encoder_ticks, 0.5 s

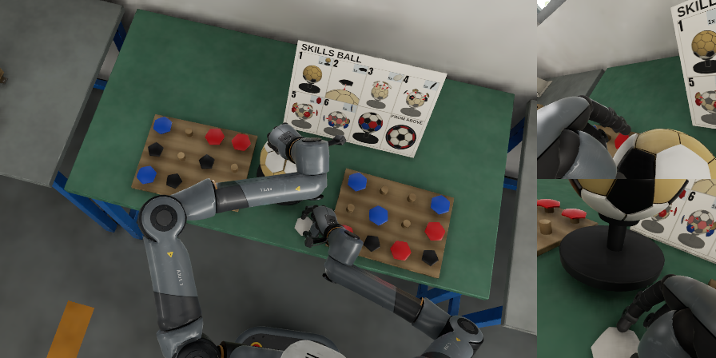R joints 27 42 -61 115 17 -56 83, 500 5 797, -8 41 -91, 100 6 -6, 20, tips 16 22 123, 26 72 125, 6 45 64, -14 43 56. L joints 101 48 -91 101 72 -92 116, 632 88 1043, 0 0 -100, -73 -69 0, 60, tips 17 6 124, 28 -99 125, 6 -44 75, -13 -40 67. Torso joints 629. Base. Camera 103 66 2334, 32 4 -95, 13 -99 0
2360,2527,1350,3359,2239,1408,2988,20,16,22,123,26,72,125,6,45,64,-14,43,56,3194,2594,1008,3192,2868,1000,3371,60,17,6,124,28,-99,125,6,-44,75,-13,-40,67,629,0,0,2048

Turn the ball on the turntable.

2360,2525,1349,3355,2238,1410,2987,5,18,35,120,25,59,122,6,45,64,-13,43,56,3170,2597,997,3204,2838,1028,3369,60,17,6,124,28,-99,125,6,-44,75,-13,-40,67,629,0,0,2048
